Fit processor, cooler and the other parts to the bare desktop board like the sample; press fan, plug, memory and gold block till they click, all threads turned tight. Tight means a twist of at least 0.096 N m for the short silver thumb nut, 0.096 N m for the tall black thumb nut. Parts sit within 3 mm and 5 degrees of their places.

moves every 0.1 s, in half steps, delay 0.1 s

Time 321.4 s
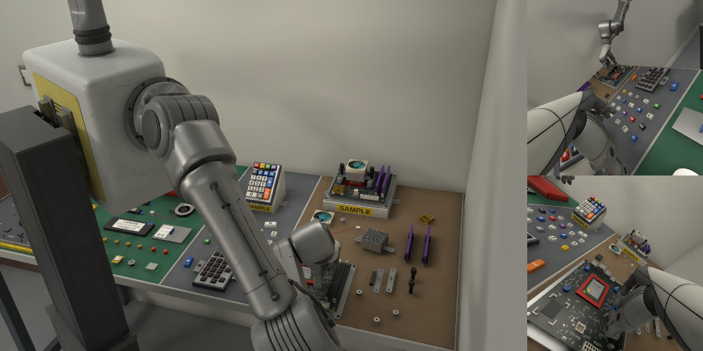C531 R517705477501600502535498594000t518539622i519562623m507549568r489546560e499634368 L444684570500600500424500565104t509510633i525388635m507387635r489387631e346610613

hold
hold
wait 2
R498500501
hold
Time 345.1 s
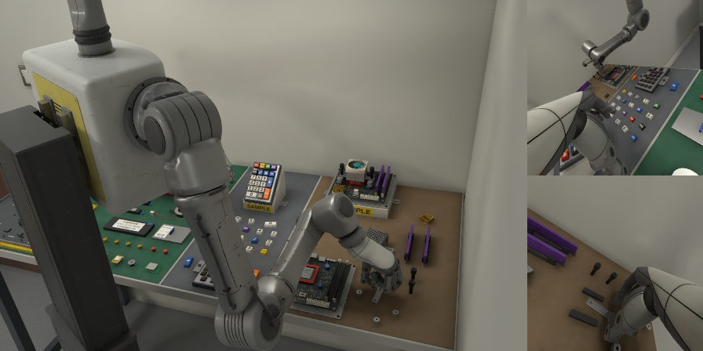C531 R553713474502600499587498451007t517534622i519567624m507547580r489544571e477673416 L444684570501600500424500565104t509510633i525388635m507387635r489387631e346610614

R499514498
R499512498e503498498
hold
hold
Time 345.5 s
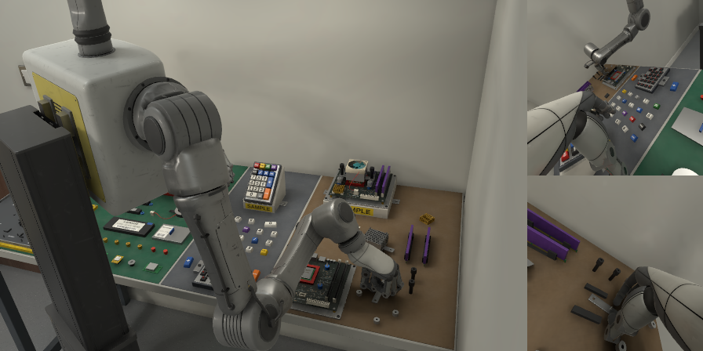C531 R552716474502600499587498451007t517534622i519567624m507547580r489544571e477673416 L444684570501600500424500565104t509510633i525388635m507387635r489387631e346610614

hold
Rt501503500i500497500
Rt501505500i500496500
hold
Rt501505500i501495500
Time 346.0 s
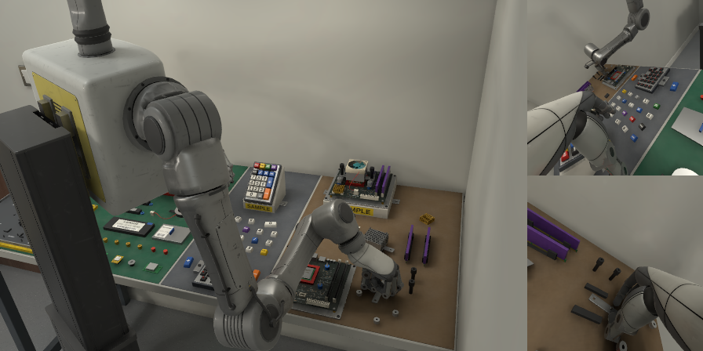C531 R553716474502600499587498451002t518538622i519565623m507547580r489544571e477673416 L444684570501600500424500565104t509510633i525388635m507387635r489387631e346610614

Rt500499500
Ri500498500
Rt500504499i500498499
Rt500507498i500496498m500500497r500500498
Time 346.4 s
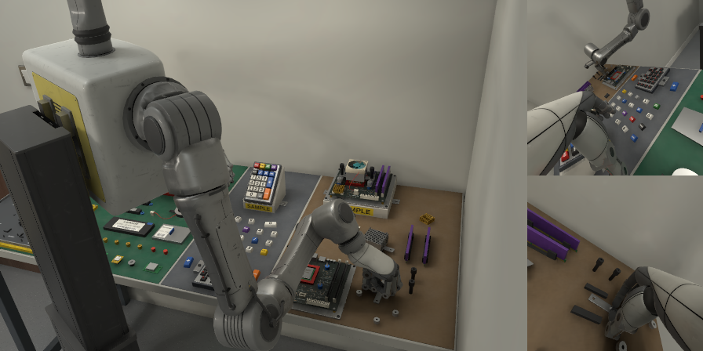C531 R553716474502600499587498451001t518538622i519563624m507547580r489544571e477673416 L444684570501600500424500565104t509510633i525388635m507387635r489387631e346610614

R499498498r500500497
R499496498m500500496r500500497
R500492497t501507498i501494498m500500497r500500497
R500488497i501493497m500500497r500500497
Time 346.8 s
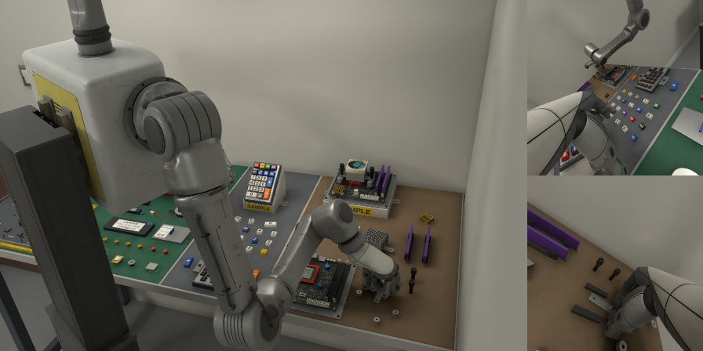C531 R552716474502600499587498451000t518539622i519563624m507547577r489544568e477673416 L444684570501600500424500565104t509510633i525388635m507387635r489387631e346610614

R496480498t501508497i502492496m500500497r500500497
R488470501t501510497i502491496m500500497r500501497
R476458505500498500500
R463448510500494500500t501510496m500500497r500501497
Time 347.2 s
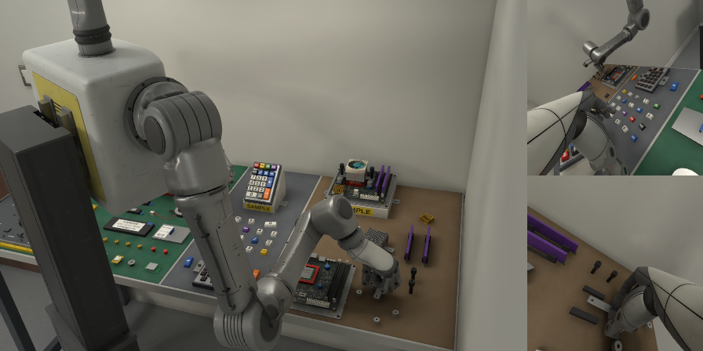C531 R552712474502600499587498451000t518540623i519563624m507547572r489544564e477673416 L444684570500600500424500565104t509510633i525388635m507387635r489387631e346610614

R448446513500492500500e490502500
R434452518500492500500t501509496i501490495m500501497r500501498e483504500
R424466521500490500500e474506502
R419486522498490501500e456508505
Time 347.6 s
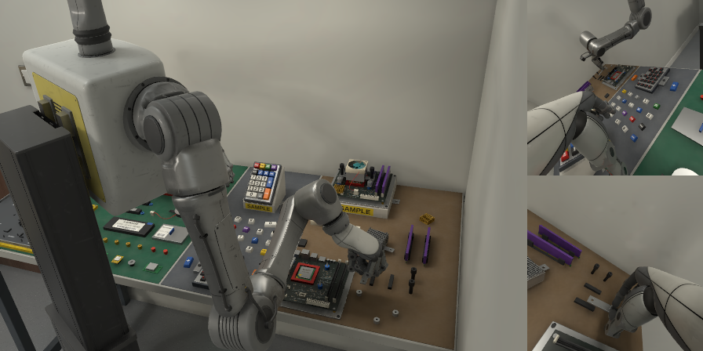C531 R542702477502600499589498455000t518540623i519564624m507547569r489545561e474673415 L444684570500600500424500565104t509510633i525388635m507387635r489387631e346610614

R424502521498490501500t501509496m500501499r499501499e436510514
R430512519498490501500t501509497e435508513
R440514516501492502500t501509497
R452514513501494502500t501509497
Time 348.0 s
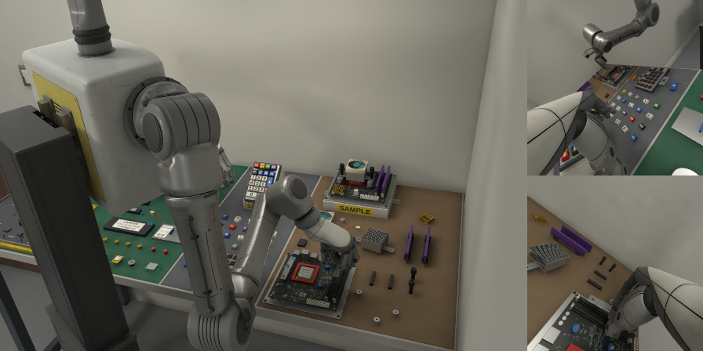C531 R526701482503600499592497462000t518540623i519563624m507549568r489546560e463675417 L444684570501600500424500565104t509510633i525388635m507387635r489387631e346610614

R469512508500496500500t501509496
R484512502t501510496
R496510498t501510496
R500506497501500502500t500509496
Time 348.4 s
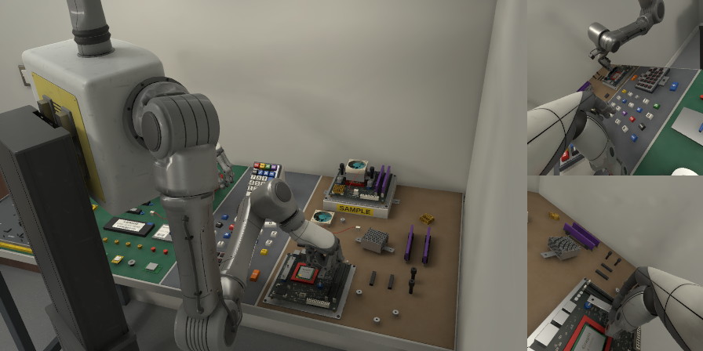C531 R519704484503600499594497465000t518540623i519563624m507549567r488547560e458675416 L444684570501600500424501565104t509510633i525388635m507387635r489387631e346610614

R500502497t500509496
Rt500509496
Rt500510496
Rt500510496
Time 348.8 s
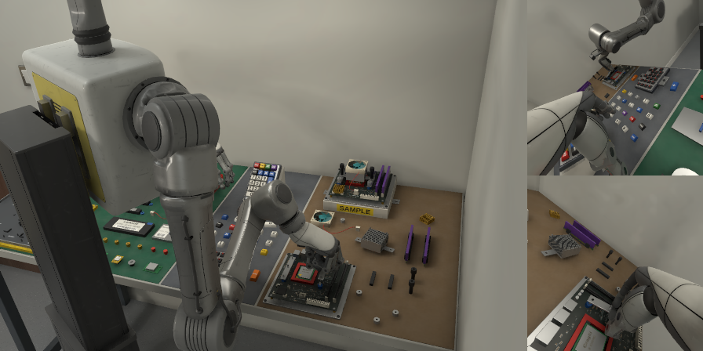C531 R519705484502600499594498465000t518540623i519563624m507549567r488547560e457675416 L444684570501600500424501565104t509510633i525388635m507387635r489387631e346610614

Rt500509496
Rt500509497
R499500498t500509497
Rt500509496
Rt500510496
Rt500510496
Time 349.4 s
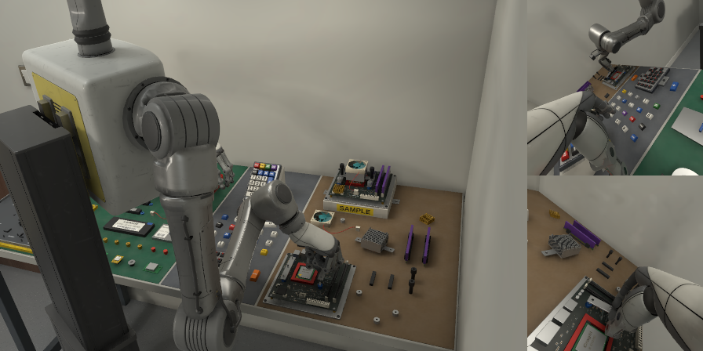C531 R519705484502600499594498465000t518540623i519563624m507549567r488547560e457675416 L444684570501600500424501565104t509510633i525388635m507387635r489387631e346610614

Rt500510496
R500500497t500510496
Rt500510496
Rt500510496
Rt500510496
Rt500510496
Rt500510496
Rt500510496
Rt500510496
R499500498502500499500t500510496
R498500497509500499500t500510496
R496502495518502497500t500510496
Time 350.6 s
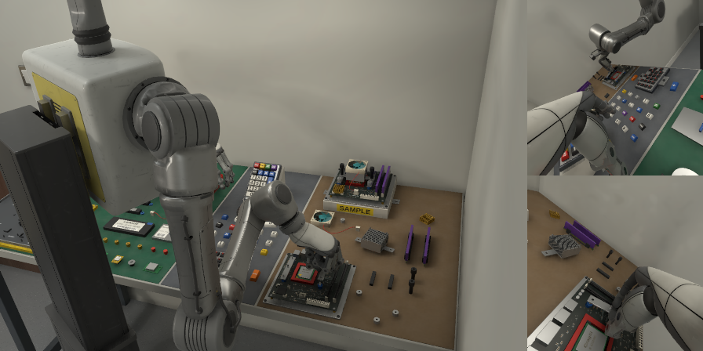C531 R519705484502600500594498465000t518540623i519563624m507549567r488547560e457675416 L444684570501600500424501565104t509510633i525388635m507387635r489387631e346610614

R495502494524504495500t499510496
R495502494522504494500t499509496
R496506495t499510496
R499512496506500498500t499510496
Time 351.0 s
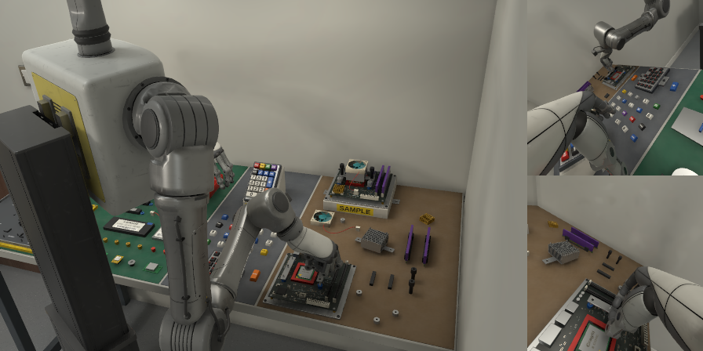C531 R518706484506599514593500463000t518540623i519563624m507549567r488547560e452674411 L443684570501600500424501565104t509510633i525388635m507387635r489387631e346610614

R502516499t499510496
R500516497t499509496e505500494
R499510498t499509496e506500498
R499504498t499509496
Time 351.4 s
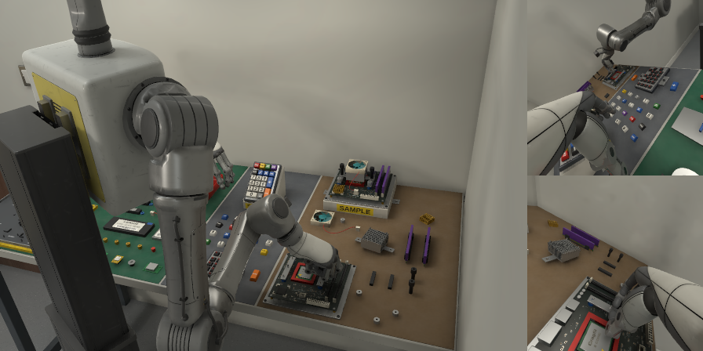C531 R519709484506599515593500463000t518540623i519563624m507549567r488547560e451673409 L444684570501600500424501565104t509510633i525388635m507387635r489387631e346610614

R499502498t499509497
Rt499509497
Rt499509497
Rt499510496
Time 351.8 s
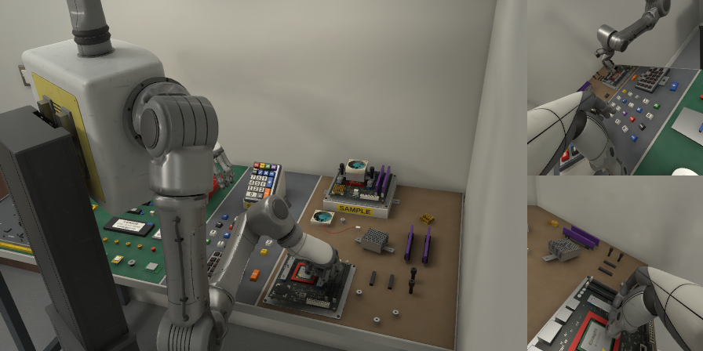C531 R519709484506599515593500463000t518540623i519563624m507549567r488547560e452673409 L444684570501600500424501565104t509510633i525388635m507387635r489387631e346610614

Rt499510496
Rt499510496
Rt499508497i501492496
Rt500503499i501497499
Rt500499500i500501500
hold
Rt500498500i500501500
Ri500502500
Rt499497500i499503500
Rt499496500i499504500m500500501r500499501
Ri500501500m500499506r500498505
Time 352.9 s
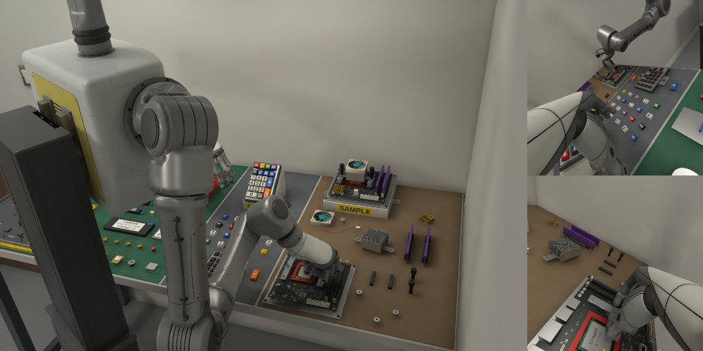C531 R519709484506599515593500463005t517537623i518566624m507549567r488546560e451673409 L444684570501600500424501565104t509510633i525388635m507387635r489387631e346610614

Rm500498508r500499506
R500496497m500498508r501499506
R505484494498488501500t499496499i499504499m500500506r501499506
R513470491496472501500m500500502
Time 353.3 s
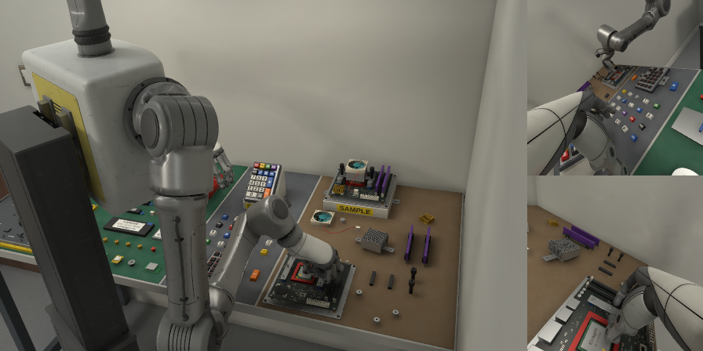C531 R519709484506599515593500463007t517534623i518567624m507546576r489544567e451673409 L444684570501600500424501565104t509510633i525388635m507387635r489387631e346610614

R533472484493438500500i500503500m500500502r500499503e580466417
R548486477492404499500m500500502e625432369
R559496472490386497500e655396350
R558498470490380497500e666366364
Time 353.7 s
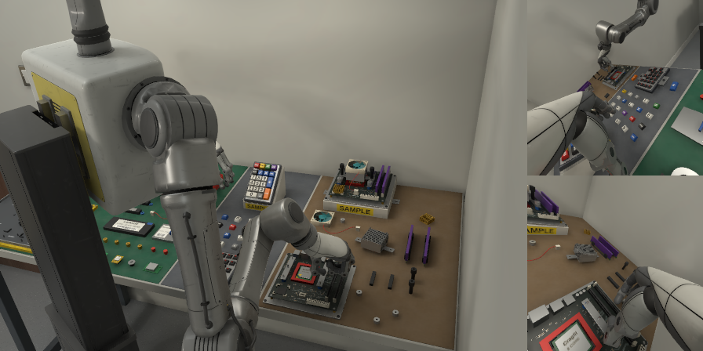C531 R527705480499600509597499523013t516530622i518571624m507547580r489543571e474661386 L444684570501600500424501565104t509510633i525388635m507387635r489387631e346610614

R556500472491380494500e670340394
R553504474494384492500e666328429
R545516477497402492500
R535526480499424496500
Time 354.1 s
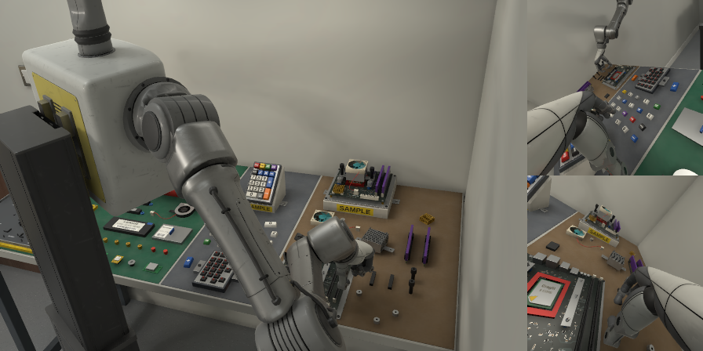C531 R537706476500600502558499581013t516530622i518571624m507547580r489543571e500637372 L444684569500600500424500565104t509510633i525388635m507387635r489387631e346609614

R521524487502456499500
R509514491
R499506496
R496504498
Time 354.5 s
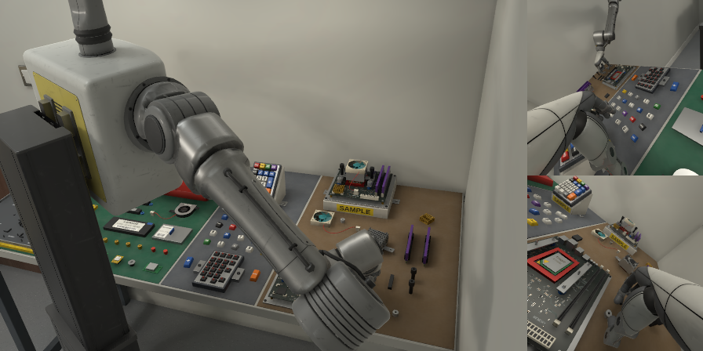C531 R541711473501600502535498594013t516530622i518571624m507547580r489543571e513623372 L444684570500600500424500565104t509510633i525388635m507387635r489387631e346610614

hold
hold
hold
hold
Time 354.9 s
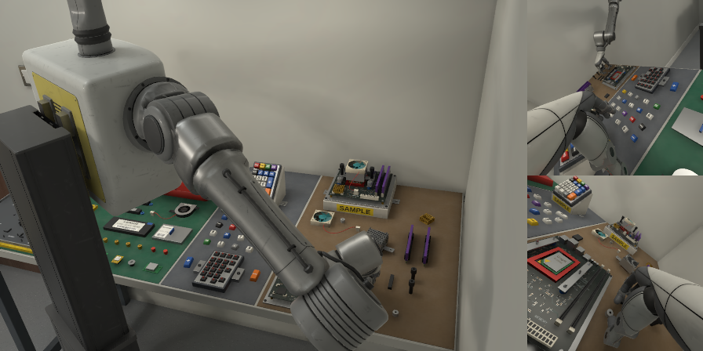C531 R540711474500600502535498594013t516530622i518571624m507547580r489543571e513624372 L444684569500600500424500565104t509510633i525388635m507387635r489387631e346610614

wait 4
R498496501
hold
hold
hold
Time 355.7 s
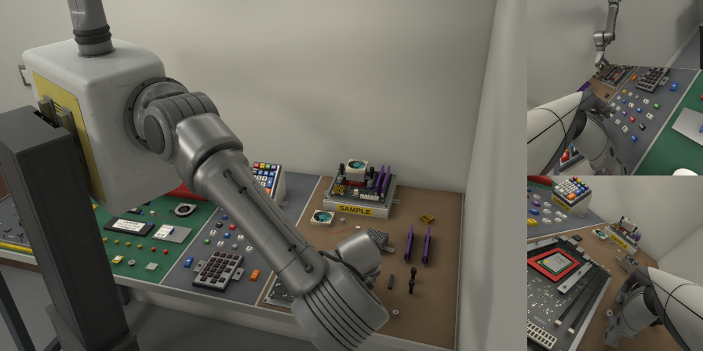C531 R540711474500600502535498594013t516530622i518571624m507547580r489543571e513623372 L444684569500600500424500565104t509510633i525388635m507387635r489387631e346610614

Re492510499
Re472530496
Re455546496
Re444554498
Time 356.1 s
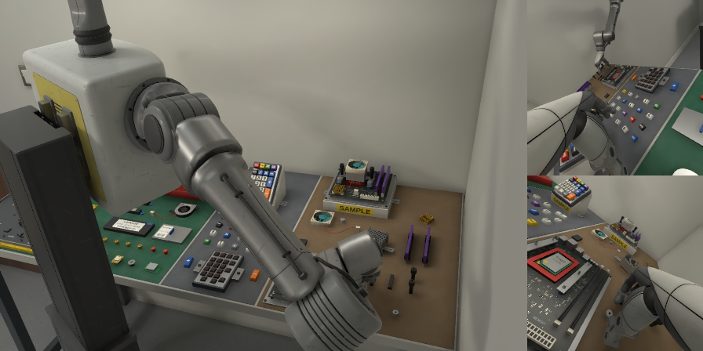C531 R540711474500600502535498594013t516530622i518571624m507547580r489543571e511626371 L444684569500600500424500565104t509510633i525388635m507387635r489387631e346610614

R497498500499500498500e440560502
R499500498e437562509
R499500498e456544507
Re481520504
